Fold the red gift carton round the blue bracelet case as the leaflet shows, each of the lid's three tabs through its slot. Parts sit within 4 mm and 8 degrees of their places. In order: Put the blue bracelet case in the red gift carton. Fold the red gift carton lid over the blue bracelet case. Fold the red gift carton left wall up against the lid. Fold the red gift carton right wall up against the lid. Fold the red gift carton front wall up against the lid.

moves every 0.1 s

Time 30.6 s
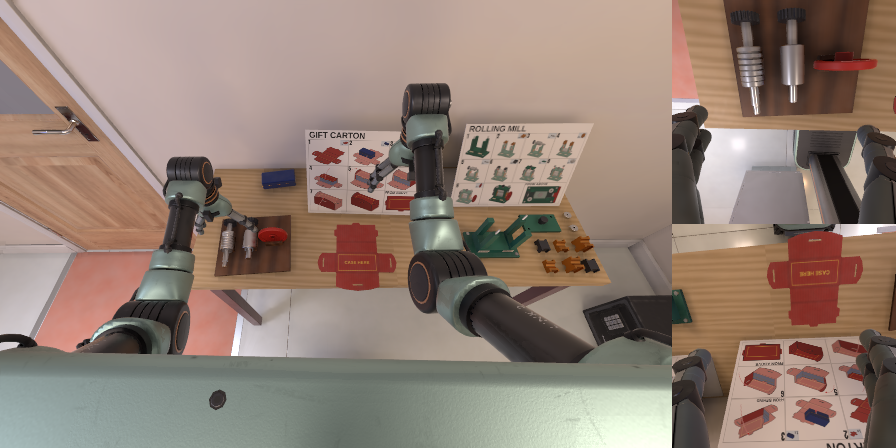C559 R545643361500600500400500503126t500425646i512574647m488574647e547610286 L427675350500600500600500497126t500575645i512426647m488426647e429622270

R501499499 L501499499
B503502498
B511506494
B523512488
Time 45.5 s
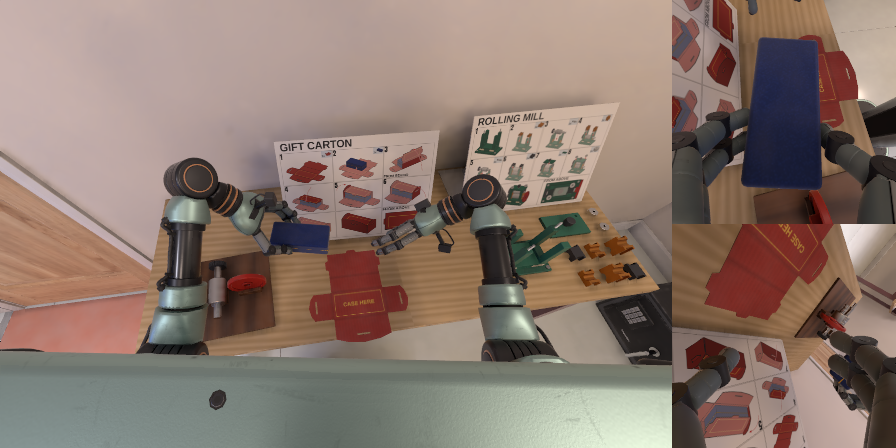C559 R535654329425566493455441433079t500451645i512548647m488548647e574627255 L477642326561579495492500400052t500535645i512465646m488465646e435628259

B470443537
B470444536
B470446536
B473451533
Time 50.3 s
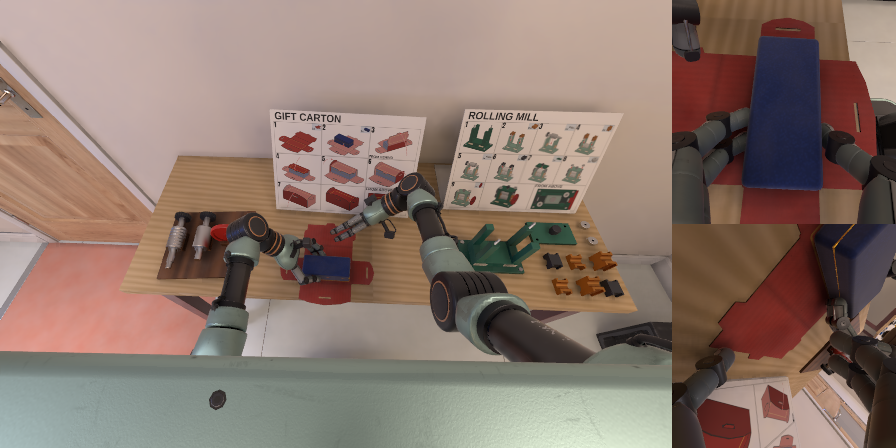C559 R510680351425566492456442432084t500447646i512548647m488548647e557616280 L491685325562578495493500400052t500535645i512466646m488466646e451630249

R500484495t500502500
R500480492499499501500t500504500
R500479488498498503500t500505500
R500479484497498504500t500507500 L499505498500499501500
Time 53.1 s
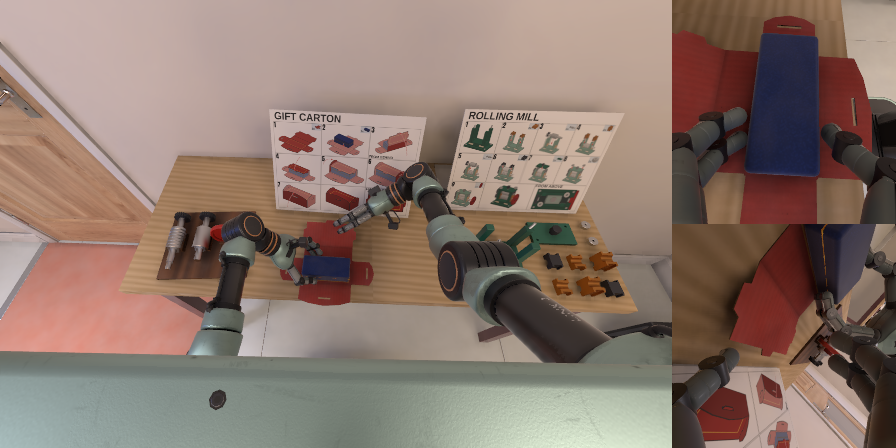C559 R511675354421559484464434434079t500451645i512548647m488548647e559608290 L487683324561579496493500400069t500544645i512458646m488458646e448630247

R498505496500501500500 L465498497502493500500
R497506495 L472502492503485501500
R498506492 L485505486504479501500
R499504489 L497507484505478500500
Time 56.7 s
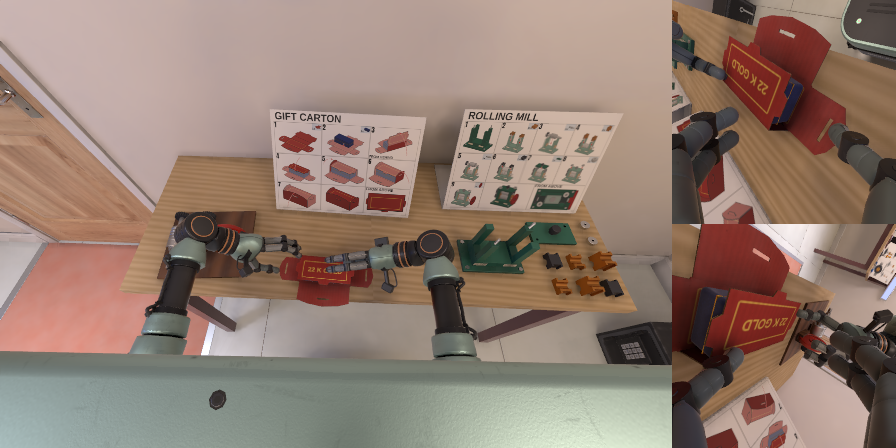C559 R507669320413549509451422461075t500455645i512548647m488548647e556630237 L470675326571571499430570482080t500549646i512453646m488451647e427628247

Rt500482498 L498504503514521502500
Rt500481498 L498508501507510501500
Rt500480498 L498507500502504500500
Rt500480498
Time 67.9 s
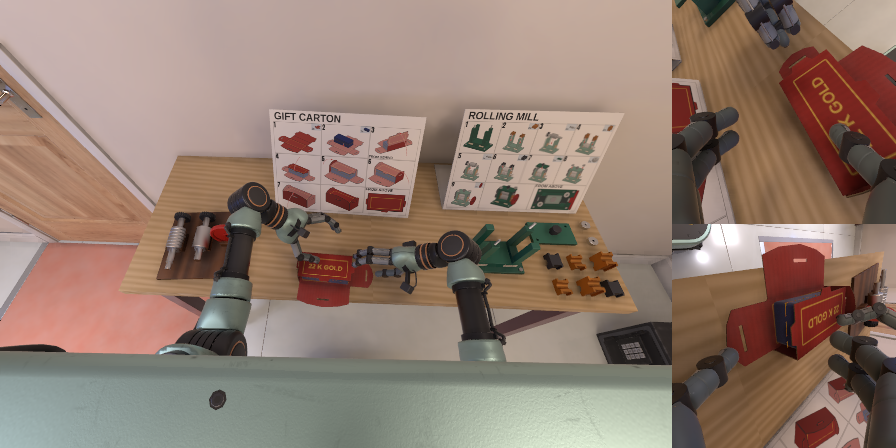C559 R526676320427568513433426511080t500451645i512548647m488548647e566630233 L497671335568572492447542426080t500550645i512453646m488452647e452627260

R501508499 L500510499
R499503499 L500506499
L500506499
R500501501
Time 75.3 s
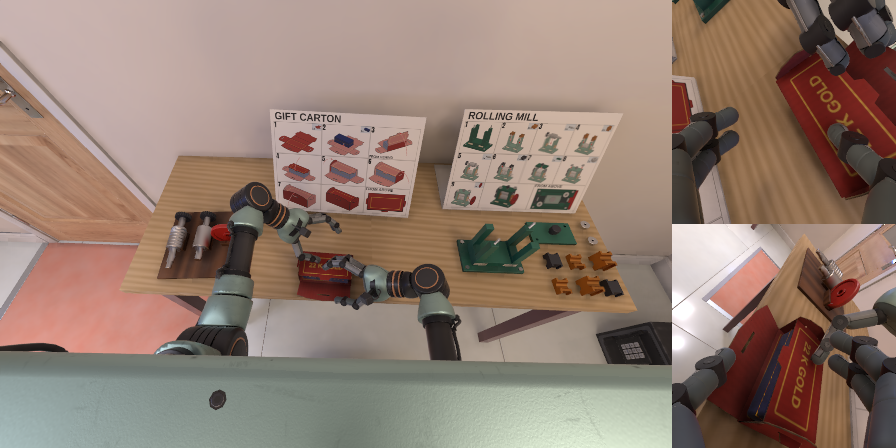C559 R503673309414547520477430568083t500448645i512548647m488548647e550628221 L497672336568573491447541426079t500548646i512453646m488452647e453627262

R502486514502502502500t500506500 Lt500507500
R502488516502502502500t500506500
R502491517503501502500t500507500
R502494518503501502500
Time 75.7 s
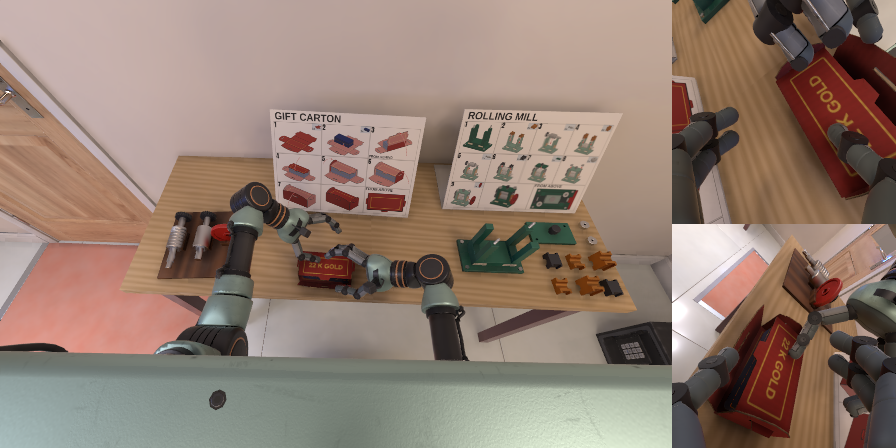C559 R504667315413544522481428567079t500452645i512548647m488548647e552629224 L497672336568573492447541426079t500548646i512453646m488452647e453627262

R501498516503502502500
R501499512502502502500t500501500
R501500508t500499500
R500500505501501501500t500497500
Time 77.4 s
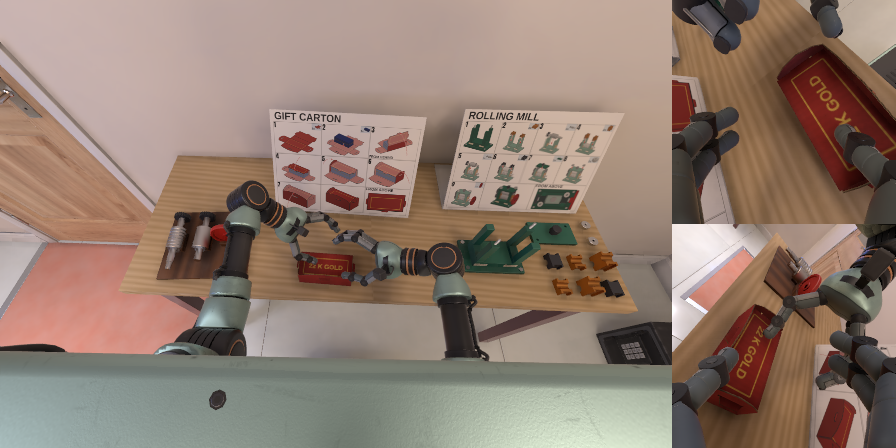C559 R509660320412541525484426565080t500450645i512548647m488548647e557630226 L496670335568573492447541426085t500554645i512453646m488452647e452627260

R527485493 L484473496t500497501
R531484493 L476471495t500495501
R532483493 L466471493t500495500
R531484494 L461474491t500497500
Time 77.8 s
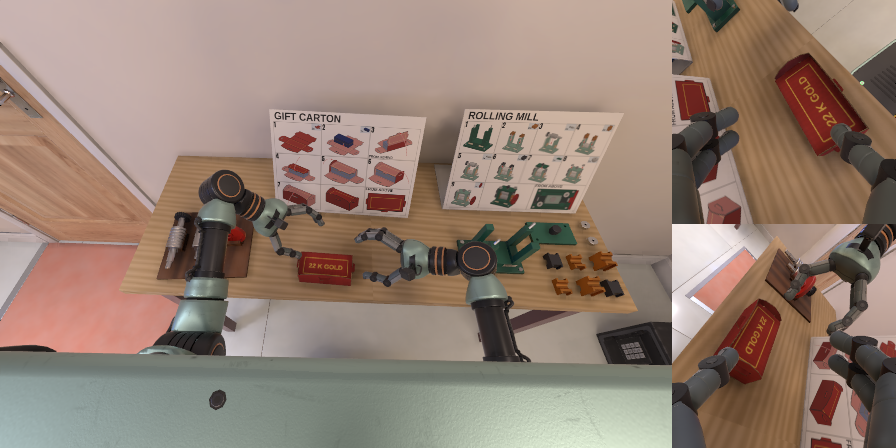C559 R523653317413541525484426565080t500450645i512548647m488548647e572629223 L483657333568573493447542426081t500550645i512453646m488452647e443628259

R529484494 L460476491
R527486494 L464478492
R521489495 L473484494
R515492497 L482490496
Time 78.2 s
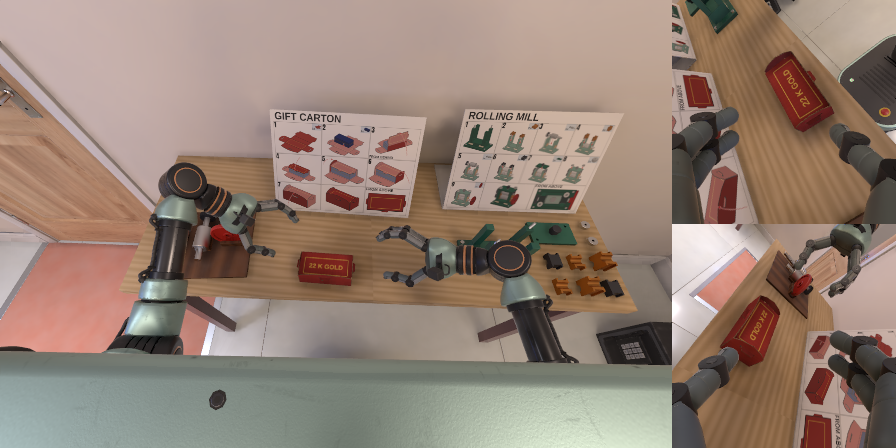C559 R534648315413541525484426565080t500450645i512548647m488548647e590625221 L470649331568573492447542426080t500550645i512453646m488452647e427626258

R507496498 L491494498
hold
R500500499
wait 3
L500500498
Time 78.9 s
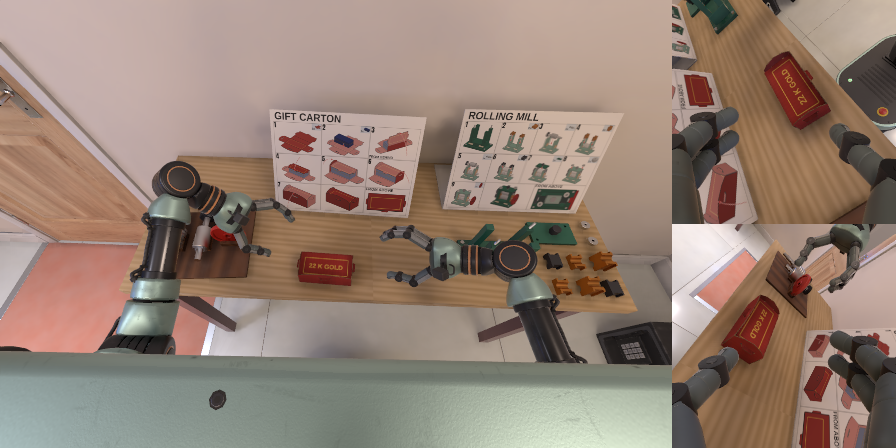C559 R535647315412541525484426565080t500450645i512548647m488548647e592623221 L469648331568573492447542426080t500550645i512453646m488452647e424626258

R500499498
L500499498
hold
hold
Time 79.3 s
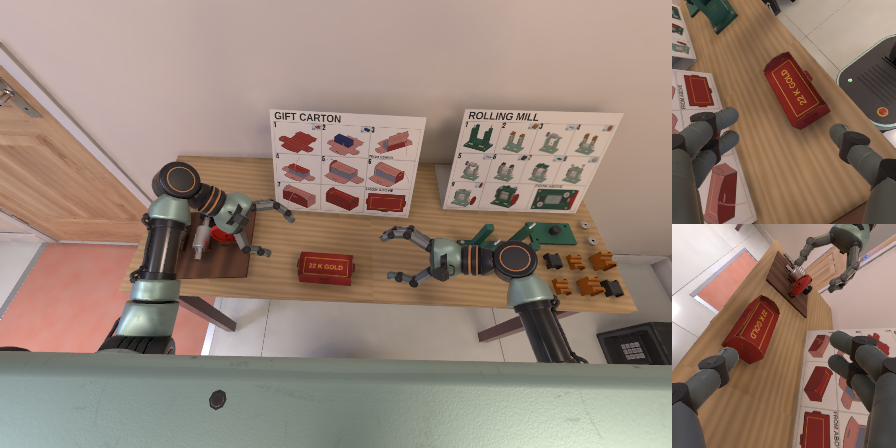C559 R535647315412541525484426565080t500450645i512548647m488548647e593623221 L469648330568573492447542426080t500550645i512453646m488452647e424626258

R500500499
hold
hold
hold
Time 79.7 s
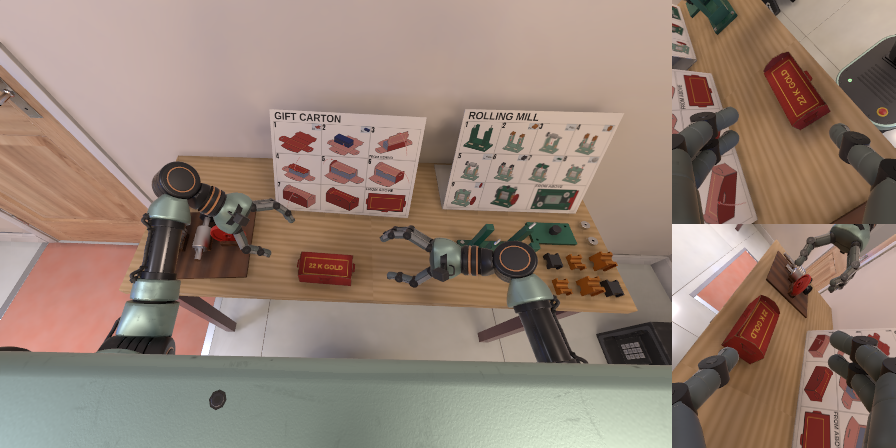C559 R535648315412541525484426565080t500450645i512548647m488548647e593623221 L469648330568573492447542426080t500550645i512453646m488452647e424626258

hold
hold
hold
hold
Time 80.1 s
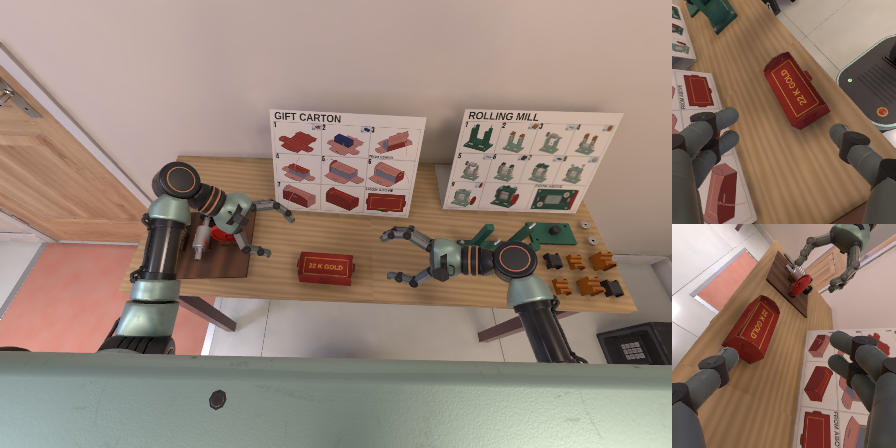C559 R535648315412541525484426565080t500450645i512548647m488548647e593623221 L469648330568573492447542426080t500550645i512453646m488452647e424626258

done
